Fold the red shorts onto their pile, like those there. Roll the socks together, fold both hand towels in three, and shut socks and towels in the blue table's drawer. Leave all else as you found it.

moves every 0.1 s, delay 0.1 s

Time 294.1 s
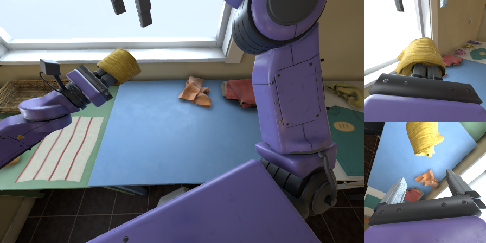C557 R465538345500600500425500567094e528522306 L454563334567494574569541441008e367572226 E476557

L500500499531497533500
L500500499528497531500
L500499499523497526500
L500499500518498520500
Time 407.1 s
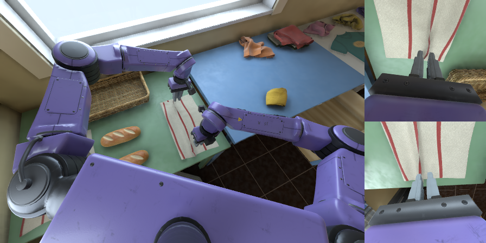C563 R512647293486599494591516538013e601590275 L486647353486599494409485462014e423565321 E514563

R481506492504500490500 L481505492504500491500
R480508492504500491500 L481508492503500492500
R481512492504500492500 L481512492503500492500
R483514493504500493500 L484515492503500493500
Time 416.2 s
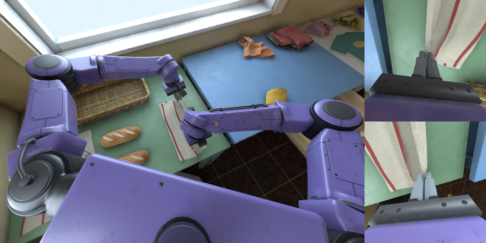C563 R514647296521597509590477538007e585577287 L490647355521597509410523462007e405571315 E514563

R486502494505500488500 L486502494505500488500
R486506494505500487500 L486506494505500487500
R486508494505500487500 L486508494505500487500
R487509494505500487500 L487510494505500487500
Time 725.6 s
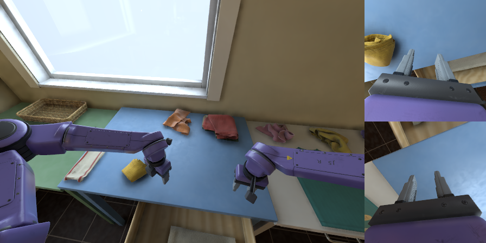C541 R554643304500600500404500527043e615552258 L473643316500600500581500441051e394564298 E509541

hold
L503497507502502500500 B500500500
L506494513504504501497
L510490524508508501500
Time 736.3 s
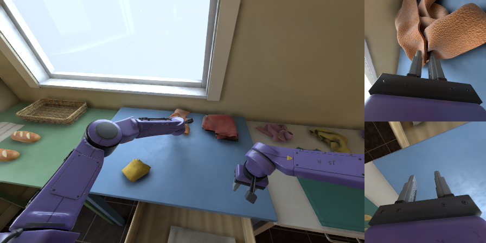C541 R554643304500600500404500527043e615552257 L482650408486564576512577437010e437577313 E509541

L500500500500500500497
hold
L500499500500500500504
L500499500500500500495
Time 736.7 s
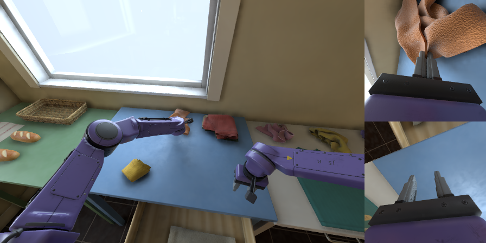C541 R554643304500600500404500527043e615552257 L482650408486564576512577437007e437577313 E509541

hold
hold
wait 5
R501498500499501501500 L500496499499501499500
R501496501498502503500 L500491497499502497500
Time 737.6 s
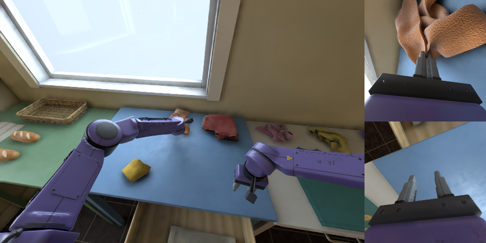C541 R554643304500600500404500527043e615552257 L482650408486564576512577437004e437577313 E509541

R502493503497504505500 L501483495499503494500
R503491503496506508500 L501477493498504492500
R504490504496508509500 L502471492498504490500
R504489504495508510500 L502468490497505489500
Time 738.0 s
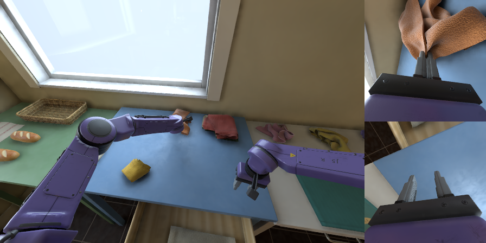C541 R555641304495600497405497531043e616553256 L482646407491565575514576436004e433574312 E509541

R504488505494509511500 L502466489497505488500
R503487505494509511503 L502465488497505489500e466486492
R503487505494509511500 L501465487497504492500e473484492
R503487505494509511500 L501466486496503496500e481484493
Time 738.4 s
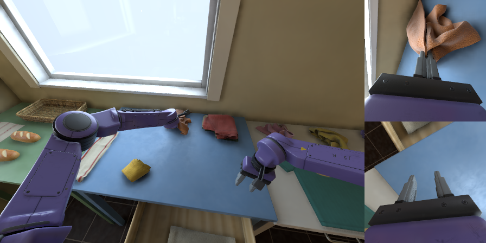C541 R556638306483598492409488540046e619556252 L482636404503568573519572433004e423568311 E509541

R503487505494509511500 L501466486496502499500
R503487505494509511500 L502467485495501501500
R502487505494509511500 L503467484495501501500
R501487505494509511500 L503467484495501501500
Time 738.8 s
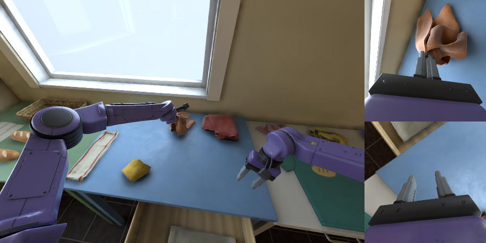C541 R557633308469594488417479551046e622559249 L483624399507571570519568429004e417560308 E509541

R500487505494509511500 L503467484495501501500
R501487505494509511500 L503467484495501501500
R501487505494509511500 L504467483495501502500
R501487504494509512500 L504468482495501502500
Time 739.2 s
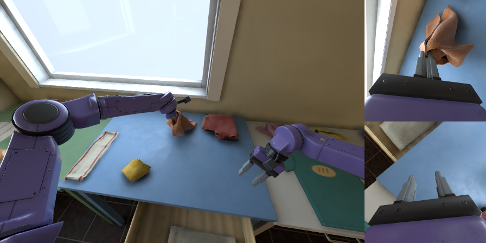C541 R558629309457589485425474561046e623561247 L484613394507575566517564425004e416554305 E509541

R500487504494509512500 L504468482495501502500
R499487504494509512500 L504468482494501502500
R499488504494509511500 L503468482494502502500
R499488504494509511500 L504468482494502502500
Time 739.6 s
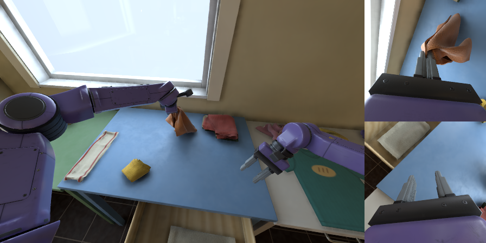C541 R558625311444581485435469570046e625564245 L485603388506578562515561422004e416549303 E509541

R499488504494509511500 L504468481494502502500
R499487504494509511500 L504467481494502502500
R499488504493509511500 L504468480494502502500
R498488504494509511500 L504468481494502501500
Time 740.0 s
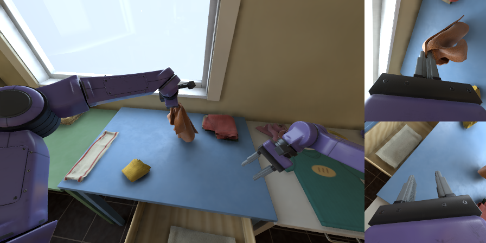C541 R557621312433573485446467578046e626566244 L486593382506582557512556418004e416543300 E509541

R498488504494509511500 L504469480494502501500
R497488503494509511500 L504469480494503502500
R498488503494509511500 L504468479494503502500
R497488503494509512500 L504468479494503502500
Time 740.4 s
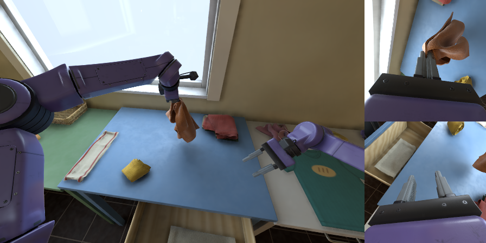C541 R557618313425565487457467584046e626567242 L487584377506585552509551415004e417540298 E509541

R497488504494509512500 L504469479494502502500
R497488504494509512500 L503470479494502502500
R496488504494509511500 L503470479495502502500
R496488504494509511500 L504470478494502502500
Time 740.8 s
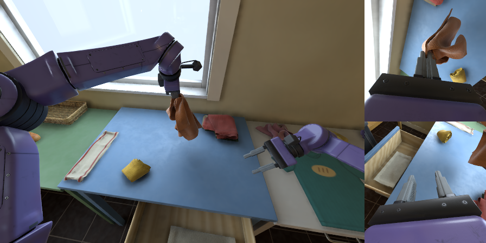C541 R556613314415552492472468590046e627570240 L488573369505589546506546411004e419534294 E509541

R495488503494509511500 L504471477494502502500
R496488503494509511500 L504471477494502502500
R495488504494509511500 L504471477494503502500
R495488504494509511500 L504471477494503501500
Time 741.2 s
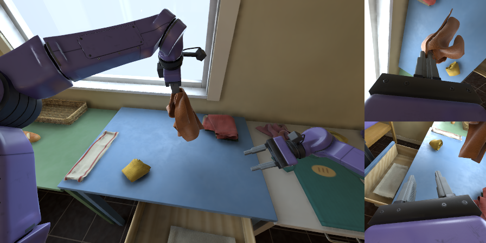C541 R554610316409542497484472595046e628572238 L490564362504591540502540409004e422530291 E509541

R494489504494509511500 L503472476494503501500
R494489504494509511500 L503473475494503501500
R494489504494509512500 L504473474494503502500
R494489504494509512500 L504472474494503502500
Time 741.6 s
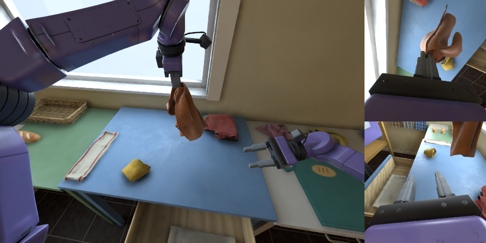C541 R552606317405531504497477597046e629573236 L491555355504594534499535406004e424526287 E509541

R494489504494509512500 L504472474494503502500
R494489503494509511500 L504473474494502501500
R493489503494509511500 L503474473494502501500
R493490504494509511500 L504474473494503501500
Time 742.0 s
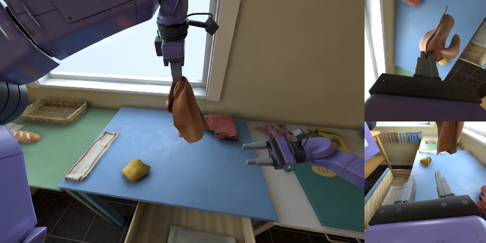C541 R551603318402519512509484598046e629575233 L492547346503596528496529404004e427522283 E509541

R492490504494509511500e503510491 L503474473494503502500
R493490504494509511500e502517490 L504475473494503502500e510493491
R493491503494508510500e502523489 L503477475495502502500e512490487
R494492502495508509500e501524489 L504479477495502501500e512491487
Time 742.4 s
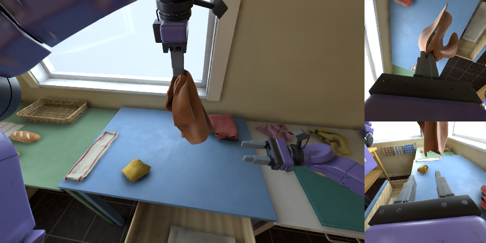C541 R548600319402509519519492598046e630578231 L493539339502597523493523403004e430520280 E509541

R495494502496507508500e499521491 L502482480496502501500
R497495501497506506500e499517490 L502486483
R498496501498504504500 L501491489498501500500
L501495494498501500500
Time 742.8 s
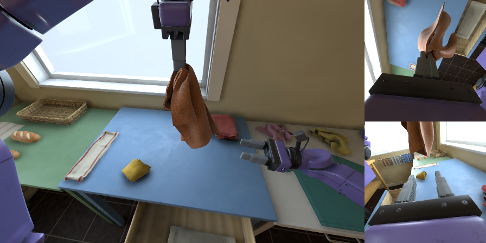C541 R546598320404502527527499596046e630585228 L494533332502598519490519402003e433517277 E509541

L500498498
hold
hold
hold
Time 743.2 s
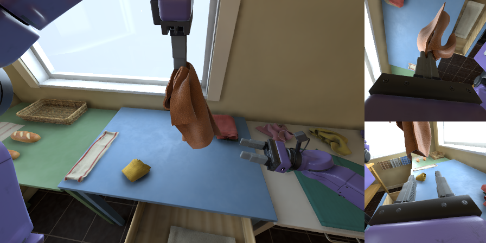C541 R546597320404500529529500596046e630586227 L494532331502599517489517402003e434517276 E509541

hold
hold
hold
hold
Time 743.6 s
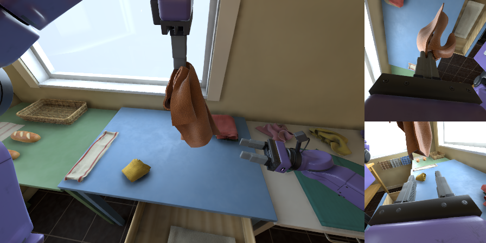C541 R546597320404500529529500596046e630586227 L494532331502598517489517402003e434517276 E509541

hold
hold
hold
hold
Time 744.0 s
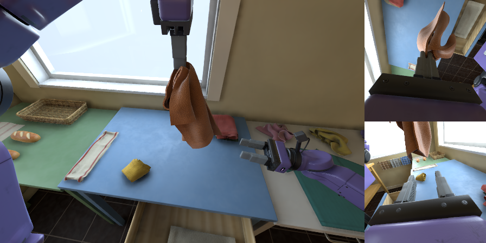C541 R546597320404500529529500596046e630586227 L494532331502598517489517402003e434517276 E509541

hold
hold
hold
hold
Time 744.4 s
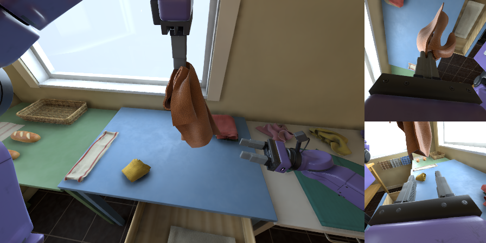C541 R546597320404500529529500596046e630586227 L494532331502598517489517402003e434517276 E509541

hold
hold
hold
hold
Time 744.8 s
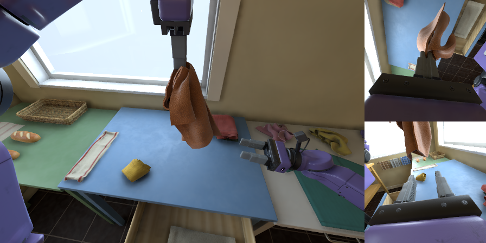C541 R546597320404500529529500596046e630586227 L494532331502598517489517402003e434517276 E509541

R498497500
R496494500499500498497
R493489500499500497500
R490485500499501495494
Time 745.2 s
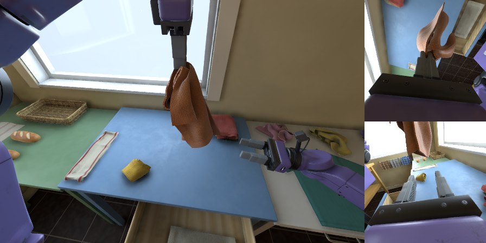C541 R546596320404501528528500596043e630586227 L494532331502599517489517402003e434517276 E509541

R488481500498501494500
R486478500498501493496
R485476500497501492500
R485476500498501492496
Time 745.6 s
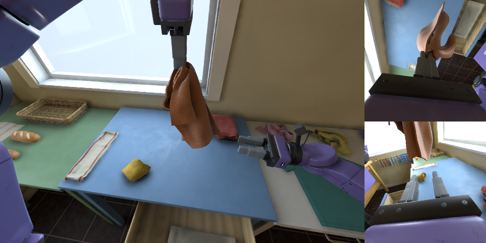C541 R542590320405508529529500596035e630584229 L494532331502598517489517402003e434517276 E509541

R485478500498501492500
R487480500498501493500
R489483500498501494500
R492487500
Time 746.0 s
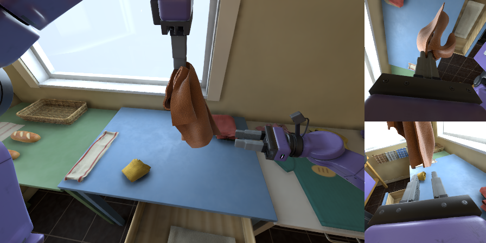C541 R537583320406517530530500595031e630582231 L494532331502598517489517402003e434517276 E509541

R495492500
R498496500500500499500
hold
hold
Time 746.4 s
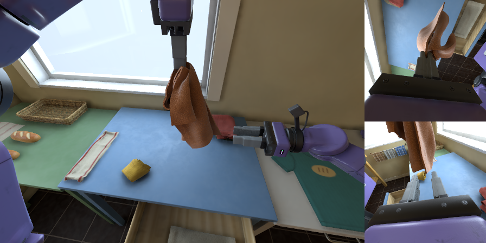C541 R536581320407520530531500595031e630582232 L494532331502598517489517402003e434517276 E509541

hold
R497500501
R494501502500500500497
R490502503
R487503504
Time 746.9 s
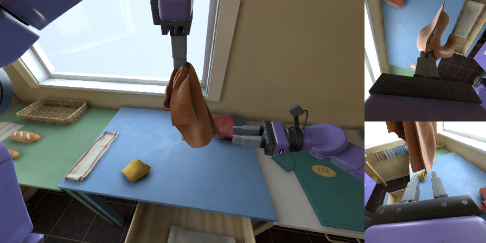C541 R535581321407520530531500595028e629582234 L494532331502598517489517402003e434517276 E509541

R484503505
R482504506
R482504507
R481504507500500500496
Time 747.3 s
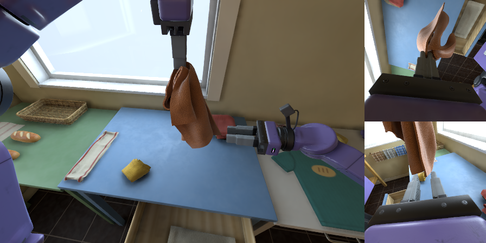C541 R531582322407520530531500595028e629583237 L494532331502598517489517402003e434517276 E509541

R482503507
R483503506
R486503504
R490502503
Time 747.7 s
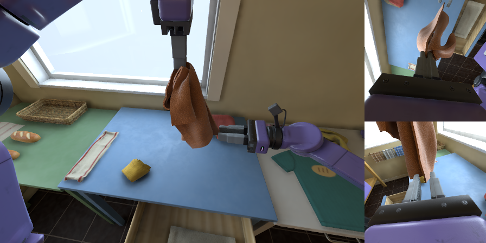C541 R524583325407520530530500595024e627583243 L494532331502598517489517402003e434517276 E509541

R494501502
hold
hold
R500500500500500500488
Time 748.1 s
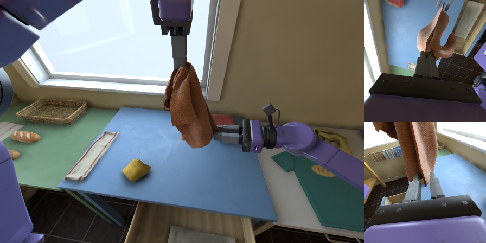C541 R522584325407520530531500595024e627584245 L494532331502598517489517402003e434517276 E509541

hold
hold
hold
R500500500500500500494
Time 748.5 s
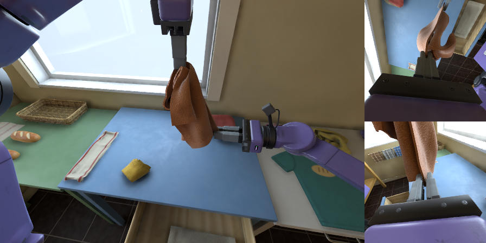C541 R522584325407520530531500595012e627584245 L494532331502598517489517402003e434517276 E509541

R500500500500500500494
hold
hold
hold
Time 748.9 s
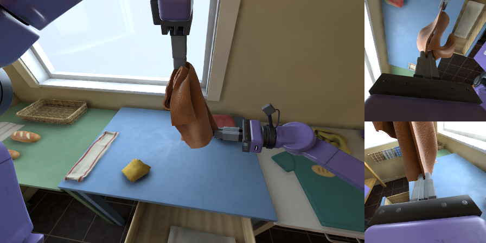C541 R522584325407520530531500595004e627584245 L494532331502599517489517402003e434517276 E509541

hold
hold
hold
hold
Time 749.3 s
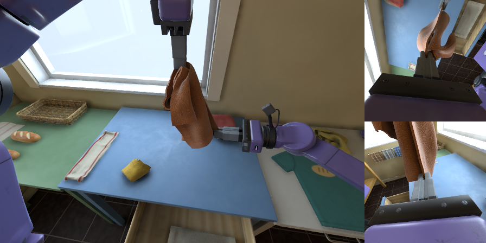C541 R522584325407520530531500595004e627584245 L494532331502598517489517402003e434517276 E509541

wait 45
R502499499499500498500 L499500500499500499500
R504497499499500496500 L497500500499500498500
R506495499498499494500 L495501500498500497500
R507493498497499493500 L494501500497500496500
R508492498497498492500 L494501500497500495500
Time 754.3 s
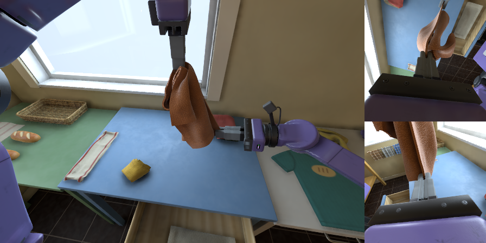C541 R524582325408525529530500595004e627582245 L493532331504599516490516402003e432517277 E509541

R509491498497498491500 L494501500496500495500
R511490498496498490500 L493502499496501495500
R511489498496497489500 L492503499496501494500
R512488498496497488500 L492504499496501493500
